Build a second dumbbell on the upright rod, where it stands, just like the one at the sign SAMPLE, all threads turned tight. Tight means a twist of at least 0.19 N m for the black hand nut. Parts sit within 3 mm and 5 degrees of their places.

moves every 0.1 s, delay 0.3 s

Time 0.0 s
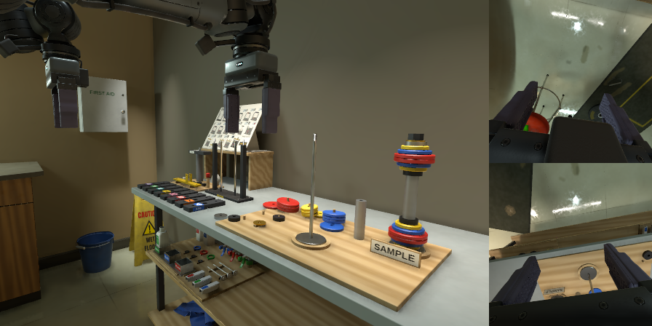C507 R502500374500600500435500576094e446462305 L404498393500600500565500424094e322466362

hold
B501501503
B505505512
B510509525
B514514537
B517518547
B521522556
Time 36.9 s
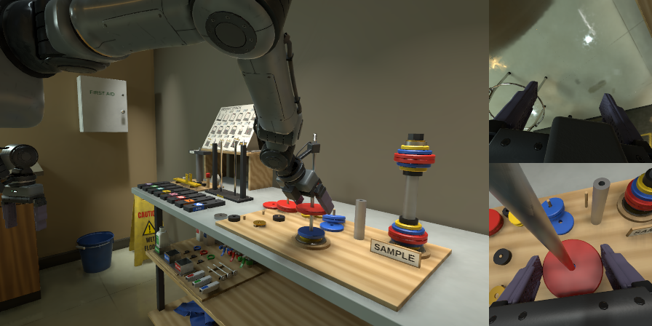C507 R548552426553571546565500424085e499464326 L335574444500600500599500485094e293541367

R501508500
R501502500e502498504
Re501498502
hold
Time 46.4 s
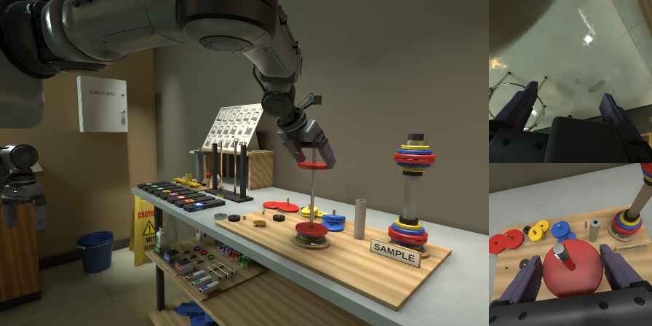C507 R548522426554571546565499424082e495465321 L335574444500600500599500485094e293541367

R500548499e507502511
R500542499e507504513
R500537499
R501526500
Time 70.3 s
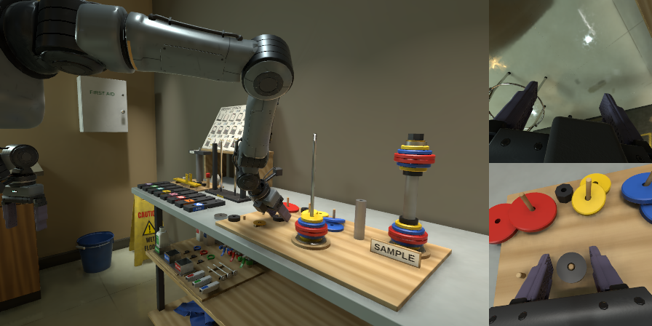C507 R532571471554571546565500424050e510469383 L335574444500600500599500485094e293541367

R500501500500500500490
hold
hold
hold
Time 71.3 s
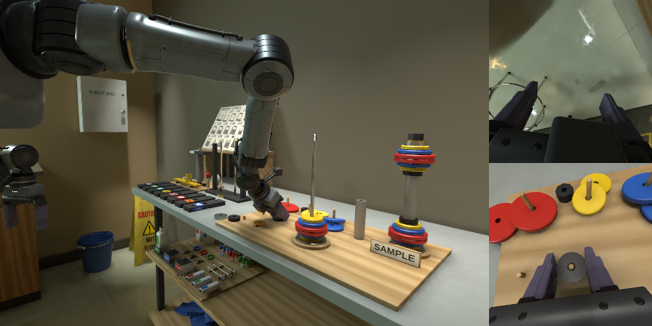C507 R531571471554571546565500424041e510469383 L335574444500600500599500485094e293541367

R500453488
R499452484
R499452481
R499453479
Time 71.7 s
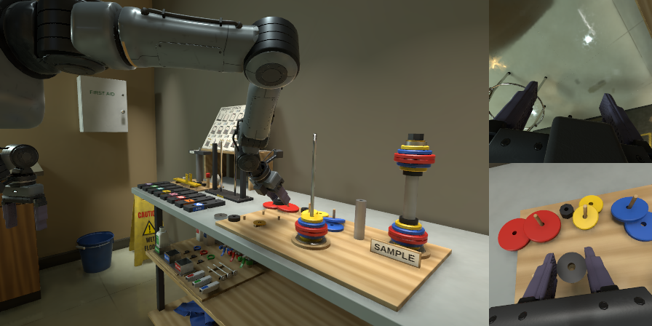C507 R531554469554571546565500424041e511465374 L335574444500600500599500485094e293541367

R498454478
R498454477501500499500
R499455476e492506471
R501456475e493507475
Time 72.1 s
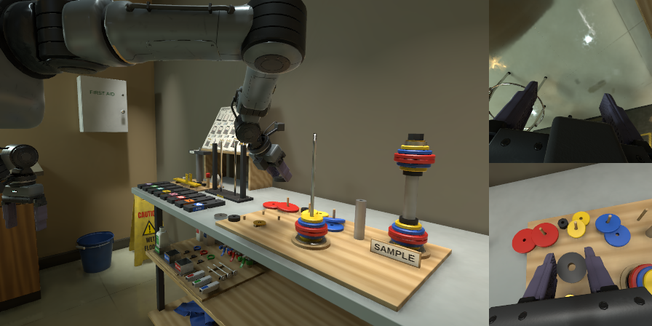C507 R530533460554571546565500424041e510462358 L335574444500600500599500485094e293541367

R503456475e493506479
R506458472e493501477
R511460470e491494474
R516465467500501499500e488487470
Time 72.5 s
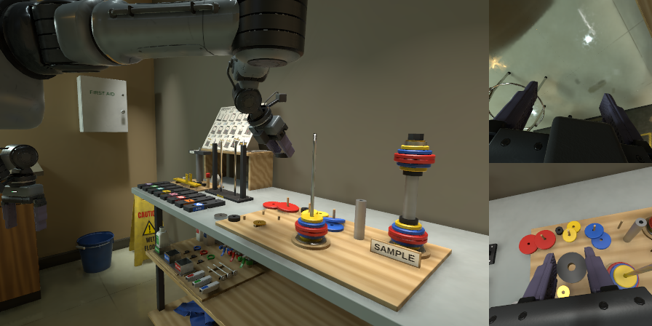C507 R530513449554570547566500425041e507464345 L335574444500600500599500485094e293542367

R524475466e484485466
R530486468e481489467
R529496475e485496475
R522502483
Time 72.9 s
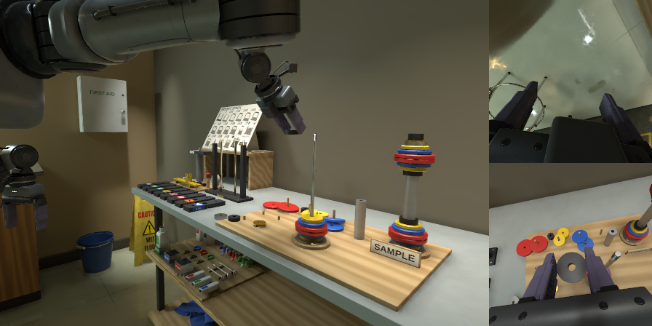C507 R536497435555569547565500424041e503462333 L335574444500600500599500485094e293541367

R512503491
hold
hold
hold
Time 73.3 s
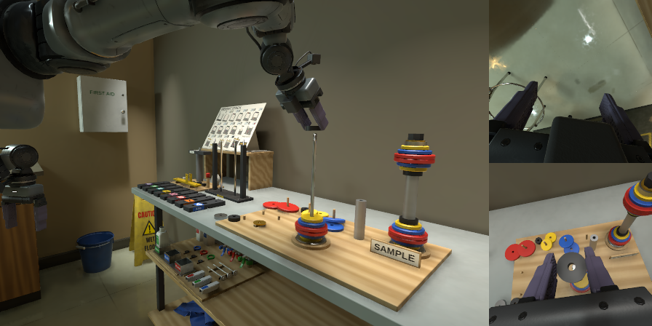C507 R547496426555569547565500424041e497459322 L335574444500600500599500485094e293542367

R500501502500500501500
R501502503500500502500
R501505502
R500509501
R500518500
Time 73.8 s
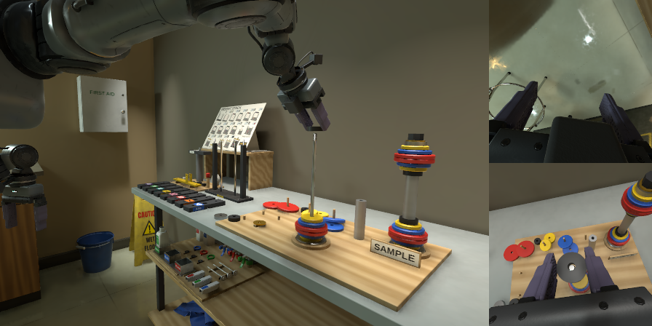C507 R547496426555570547565500424041e496459322 L335574444500600500599500485094e293542367

R500529500
R500540500e497506494
R499548500
R499551500
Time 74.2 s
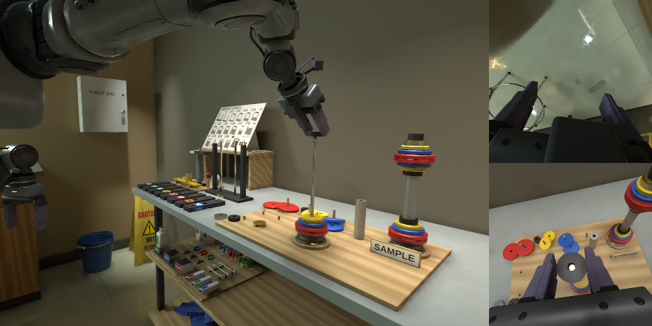C507 R547501426554570546565501424041e496459322 L335574444500600500599500485094e293542367

R500552500e501504502
R500551500e503505506
R500550500e506503509
R500547500e508503512
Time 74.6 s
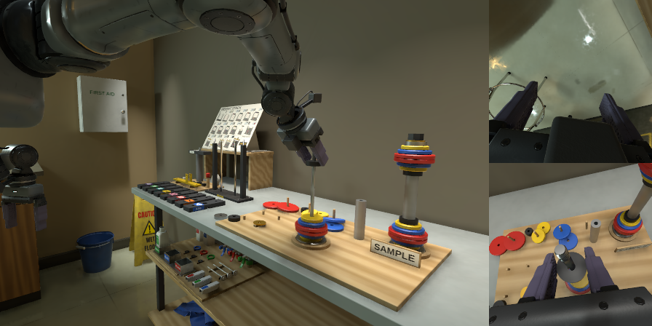C507 R547521426554570546565501424041e496460321 L335574444500600500599500485094e293541367

R500541500e508503514
R499530501e507503513
R499518501500500500511e505501509
R500509500e502502503
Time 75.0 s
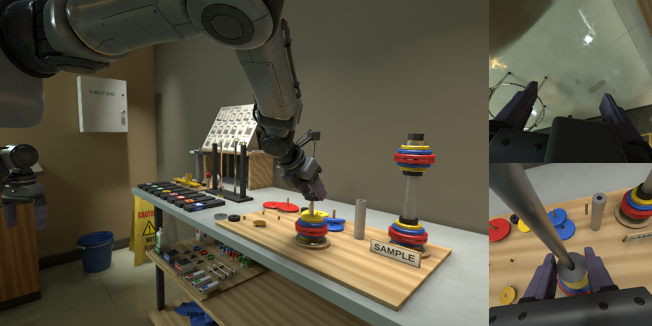C507 R547544426554570546565501424041e498462325 L335574444500600500599500485094e293541367

hold
hold
hold
hold
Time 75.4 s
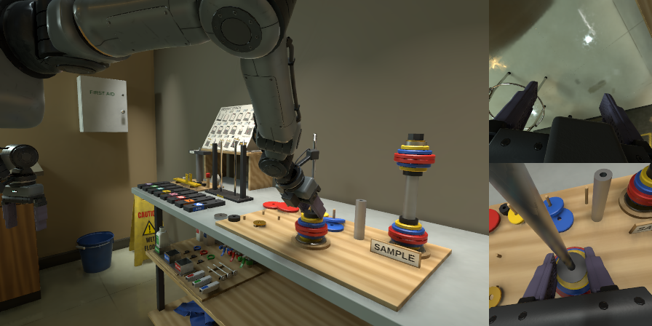C507 R547553426554570546565501424041e500463328 L335574444500600500599500485094e293541367

hold
hold
R492494490
R484487480499500500492
R486482471
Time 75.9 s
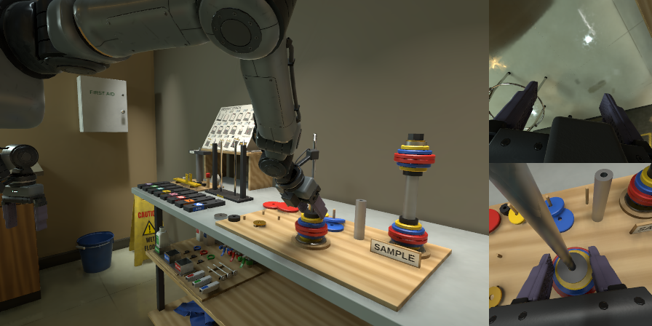C507 R547553426554570547565501424052e500463328 L335574444500600500599500485094e293541367

R496479468e476491466
R516480475e482495477
R535483487e496497494
R546488500e508500509
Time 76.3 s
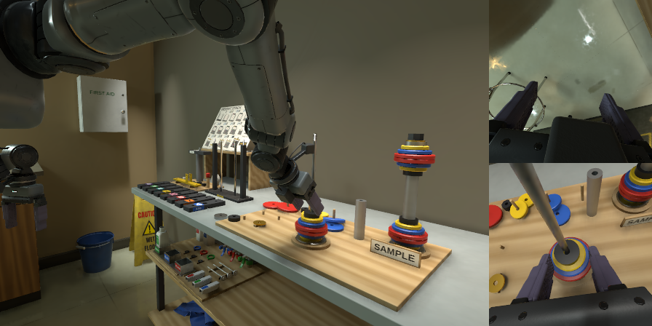C507 R543548418554570546565500424047e495461320 L335574444500600500599500485094e293541367

R550491509e517502519
R549493517e521503527
R546495522e522503533
R540495531500500500500e523503538
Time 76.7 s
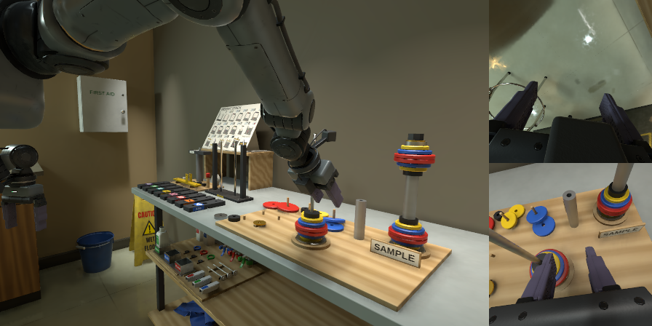C507 R555541412554570546565500424044e492459316 L335574444500600500599500485094e293541367

R533495536e521503541
R523497534e516504536
R514499527
R506501514
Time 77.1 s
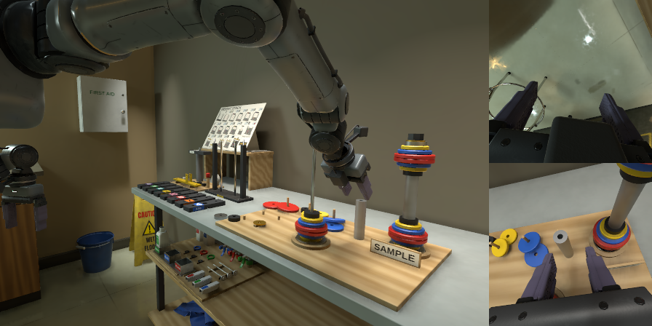C507 R576538422554571546565500424044e501461330 L335574444500600500599500485094e293541367

R501500504
hold
R500500500
R500502500
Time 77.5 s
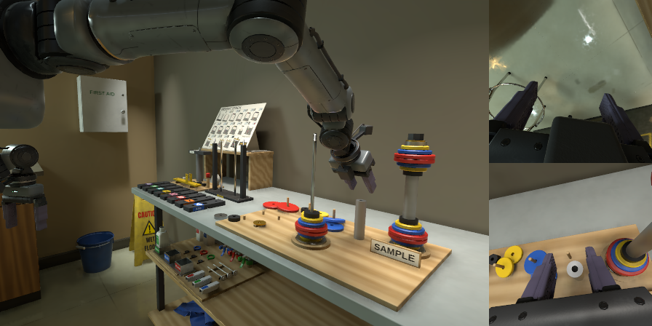C507 R583537434554571546565500424044e507462342 L335574444500600500599500485094e293541367

R500512500
R500524499
R500532499
R500537499
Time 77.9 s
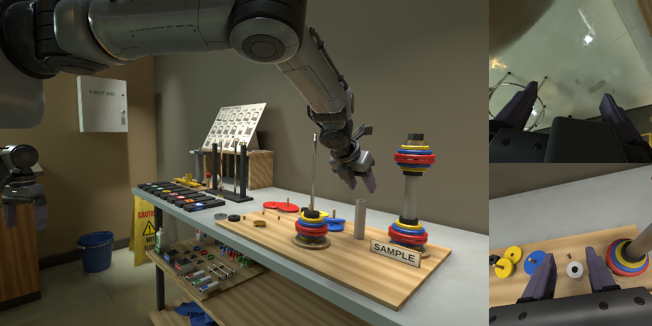C507 R583538433554571546565500424044e507462342 L335574444500600500599500485094e293541367

R500537500
R499533500
R499526500
R500518500
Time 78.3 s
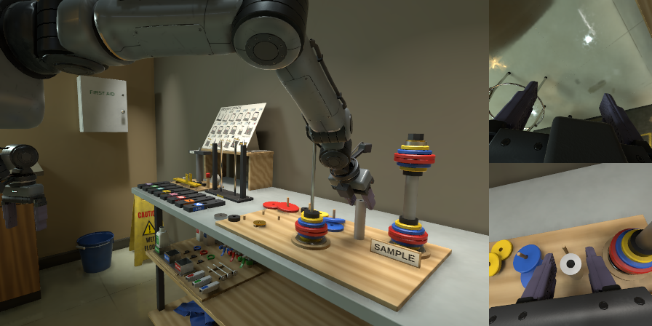C507 R583551433554571546565500424044e508462348 L335574444500600500599500485094e293541367

R500509500
hold
hold
R500500500500500500460
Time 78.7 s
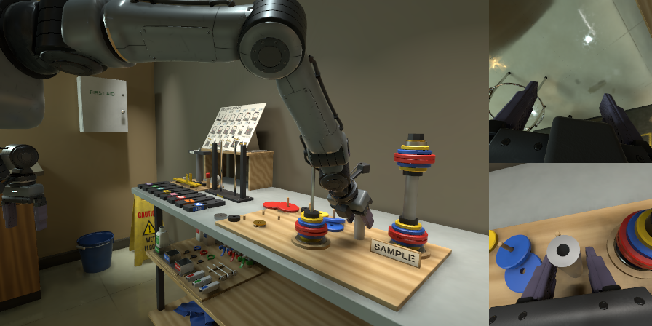C507 R583563433554571546565500424044e510464356 L335574444500600500599500485094e293541367

R500500500500500500460
R500500500500500500460
hold
R500500500500500500460
R500500500
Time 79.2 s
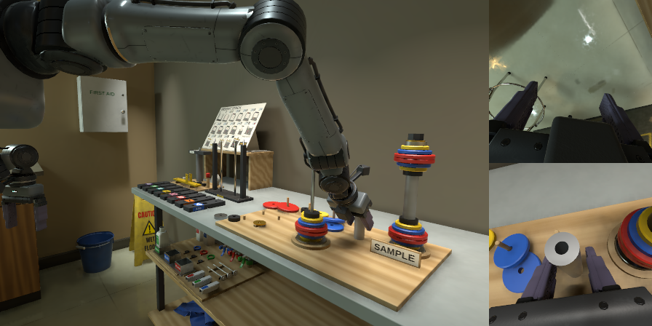C507 R583564433554571546565500424044e510464356 L335574444500600500599500485094e293541367

hold
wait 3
R500487500
R499474498
R499461493
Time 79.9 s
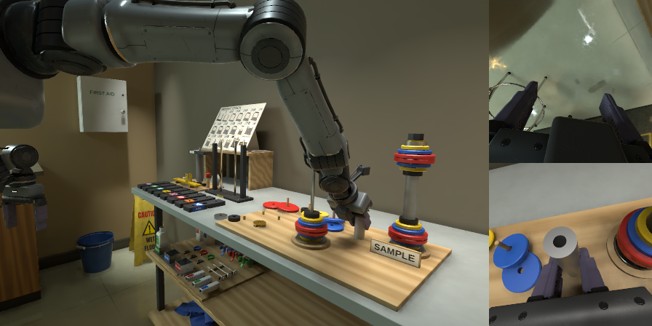C507 R583564433554570546565500424027e510464356 L335574444500600500599500485094e293541367

R497453488
R495451484e487494460
R493453482e485497463
R490453483e486496466
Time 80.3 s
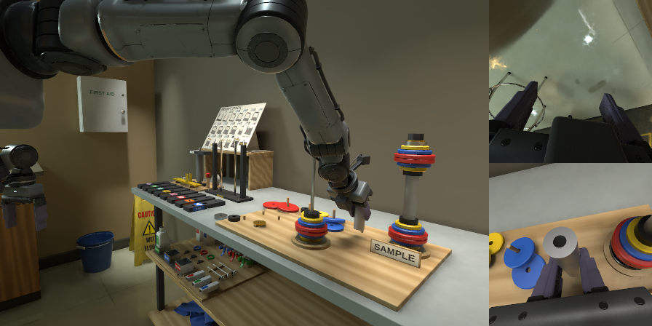C507 R582554432554571546565500424028e508462348 L335574444500600500599500485094e293541367

R488453484501500499500
R487453486
R485454489
R482454494501499499500e487496481
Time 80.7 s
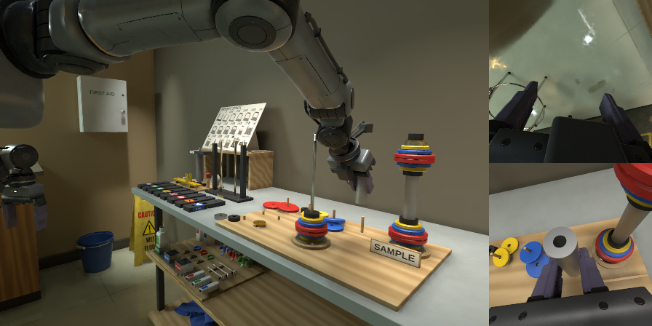C507 R578534424554571546565500424028e502460332 L335574444500600500599500485094e293541367

R480454498e490497486
R477455503e495496493
R475457508e499495499
R473460514e503494505
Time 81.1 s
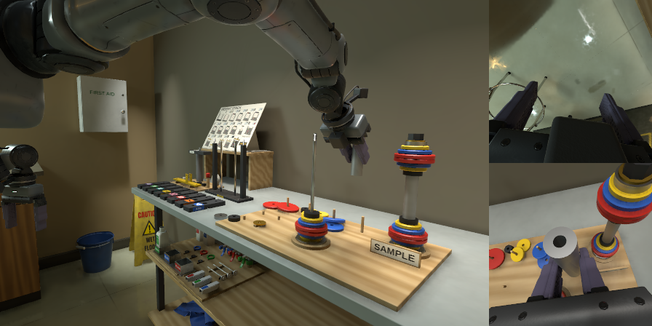C507 R571514419554570547565500424028e496457322 L335574444500600500599500485094e293541367

R472465517501500500500e506495509
R474475516e507498510
R480485513
R489493508
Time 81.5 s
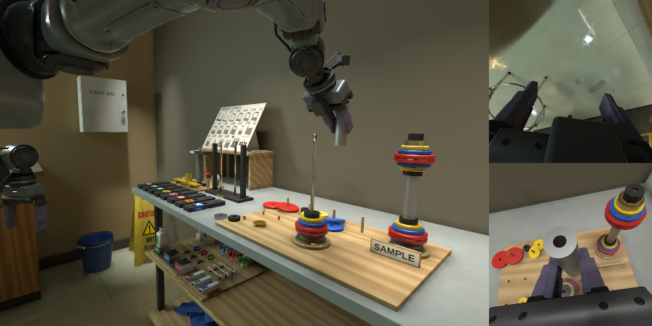C507 R560496421554569547565500424028e495455320 L335574444500600500599500485094e293542367

hold
hold
R500499500
R499499500500500499500
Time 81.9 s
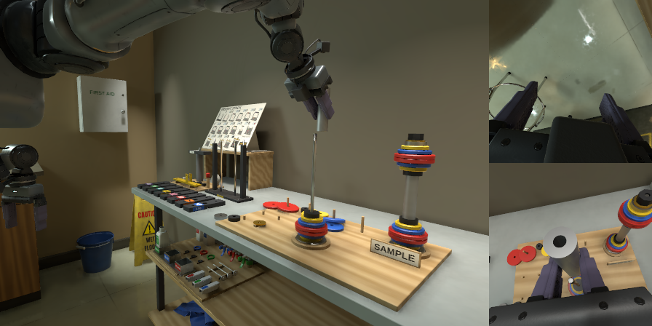C507 R551488427555569547565500424028e497454323 L335574444500600500599500485094e293541367

R496499499
R492499498501500499500
R491499497501500498500
R491499497
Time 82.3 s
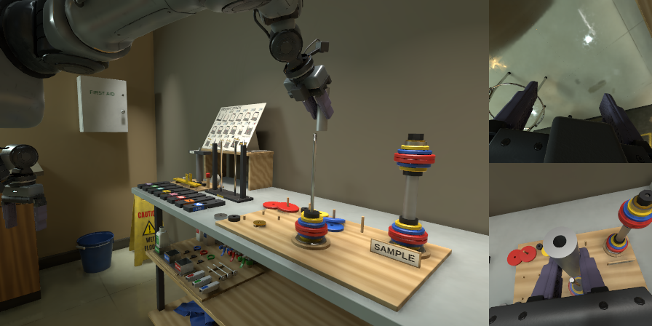C507 R551488427555569547565500424027e497454323 L335574444500600500599500485094e293541367

R494499498501500499500
R497500499
R499501499
R500502500
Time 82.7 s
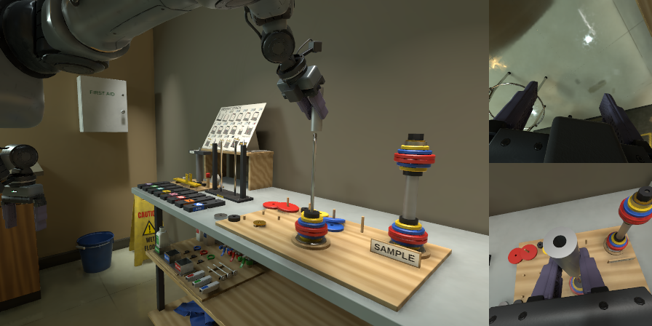C507 R547489425556567548565499424027e496454321 L335574444500600500599500485094e293541367

R500505500
R500508500
R500505500
hold
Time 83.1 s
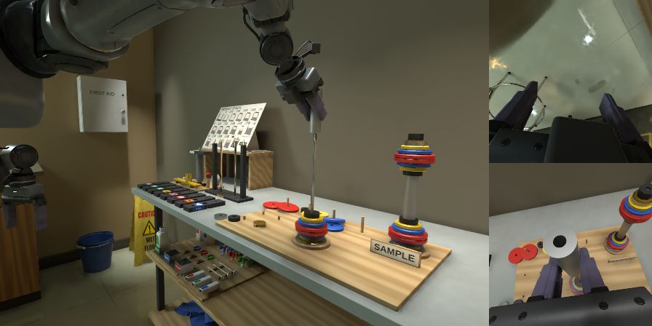C507 R546490425556567548565500424027e495454320 L335574444500600500599500485094e293541367

hold
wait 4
R501511501
R501525501
R500537500e498505496
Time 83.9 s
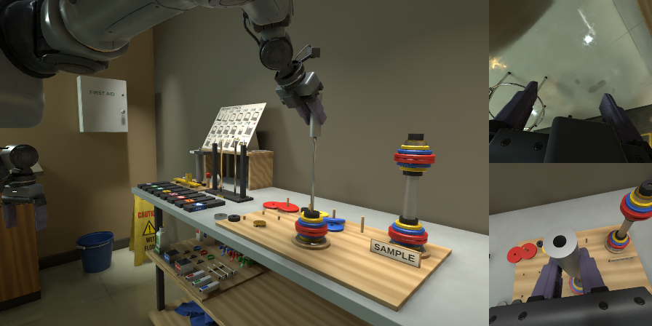C507 R546492425556567548565500424027e495454320 L335574444500600500599500485094e293541367

R500544500e499507496
R500547500e499507497
R500547500e501505501 Le500499501
R500547500e503505504 Le500500499
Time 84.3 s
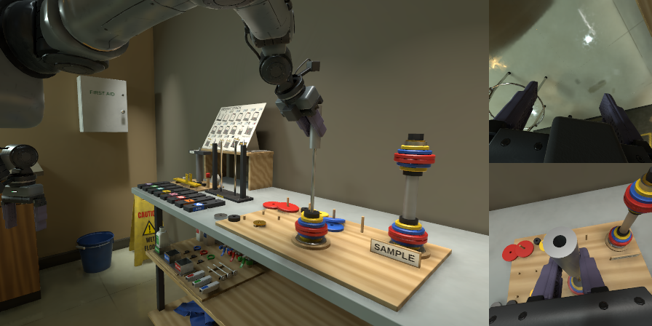C507 R547502425556567548565499424027e494455319 L335574444500600500599500485094e293541367

R500546500e505505507 Le502500499
R501542500e506504509 Le501500499
R500536500e507503509
R500525500e506502507
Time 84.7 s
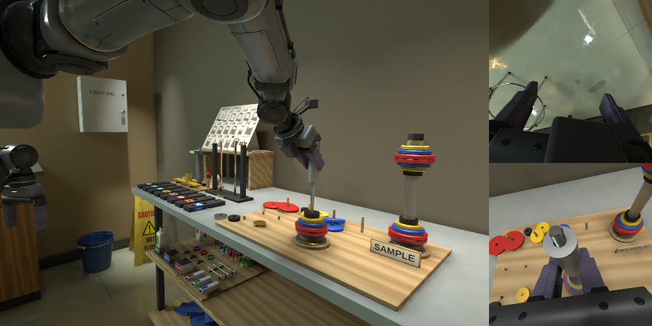C507 R546524425556567548565499424027e494458319 L335574444500600500599500485094e293541367

R501516501500500500510e505502506
R501507501e502502503
Re500501501
hold
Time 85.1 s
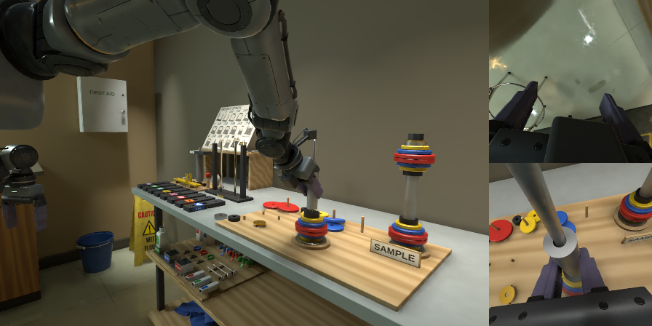C507 R546541425556567548565499424027e497459323 L335574444500600500599500485094e293542367

hold
hold
hold
hold
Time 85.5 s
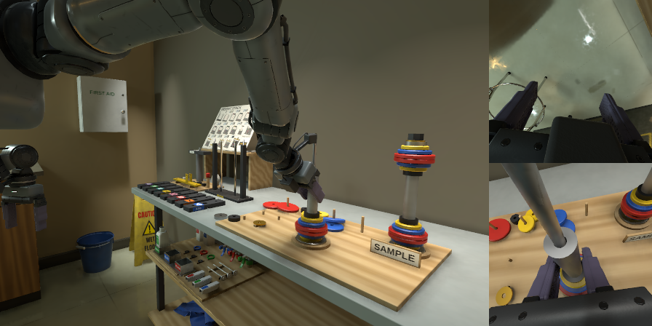C507 R547542426556567548565500424038e498459324 L335574444500600500599500485094e293542367

hold
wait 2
R499501499
hold
hold
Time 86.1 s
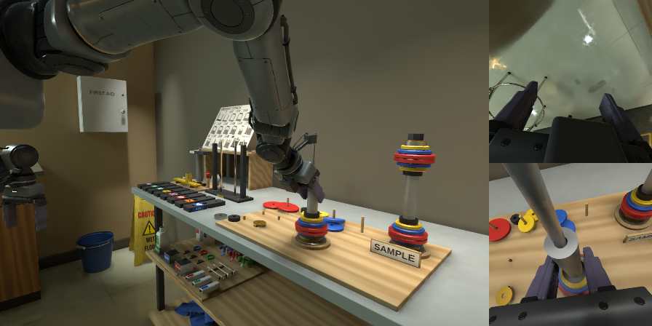C507 R547543426556567548565500424037e498459324 L335574444500600500599500485094e293542367

hold
R490501492
R479502486
R469504491500499501500e494498489
R463507504500498501516e499503498
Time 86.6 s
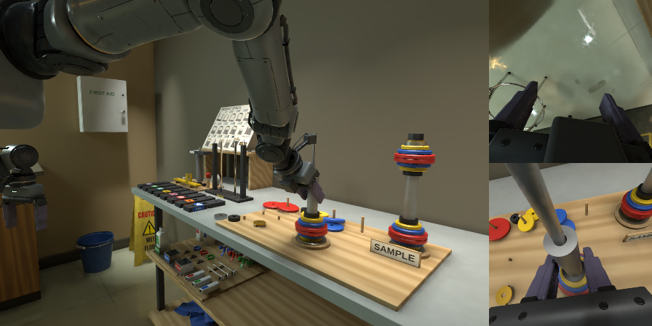C507 R546543425556567548565500424037e498459324 L335574444500600500599500485094e293542367

R463507520500498500500
R464509531499497501500
R465509536499497501500
R466509538499497501500
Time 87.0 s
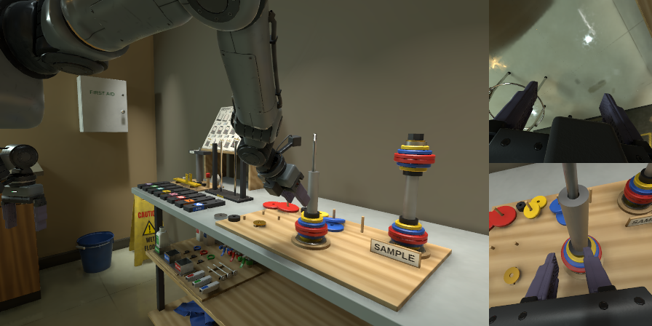C507 R534545423555567549566500425037e495459320 L335574444500600500599500485094e293541367

R466509539499497501500
R468509539499497501500
R469509540499497501500
R470508541499497501500
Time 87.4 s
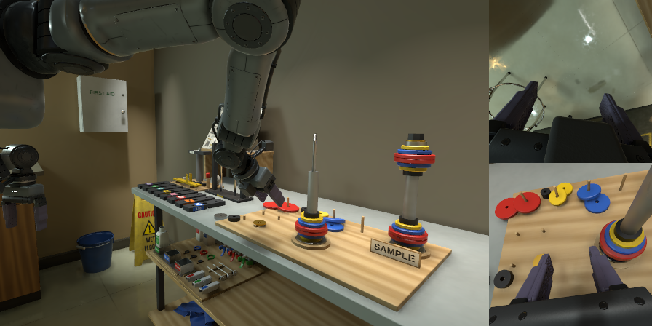C507 R516549440552569551570500429053e506462342 L335574444500600500599500485094e293541367

R471508541499497501500
R473509539e502502564
R477508531500499500500e497501554
R483505523
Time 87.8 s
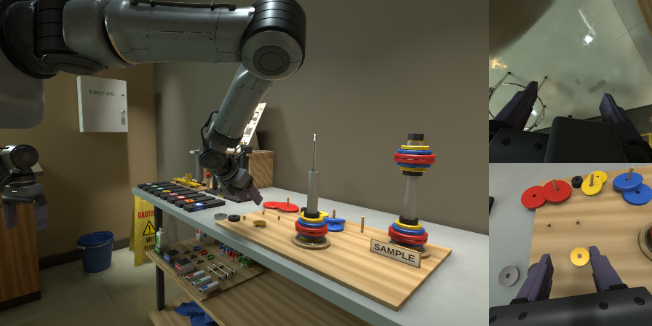C507 R504552455549570552573500432053e511464361 L335574444500600500599500485094e293541367

R491503511
hold
hold
hold
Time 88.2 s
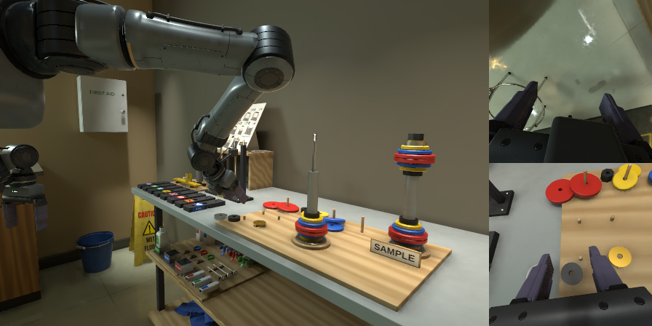C507 R493556470548570553574500433053e509465386 L335574444500600500599500485094e293541367

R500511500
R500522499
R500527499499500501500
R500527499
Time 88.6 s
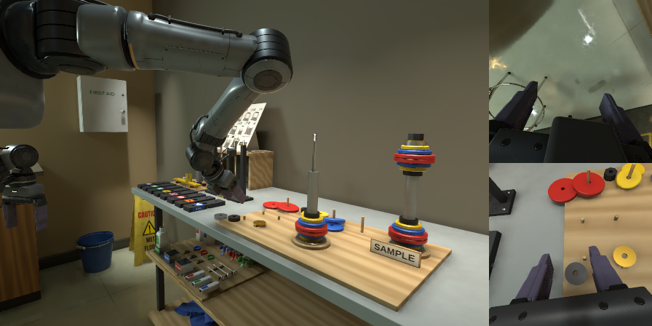C507 R493556470548570553574500433053e509465386 L335574444500600500599500485094e293541367

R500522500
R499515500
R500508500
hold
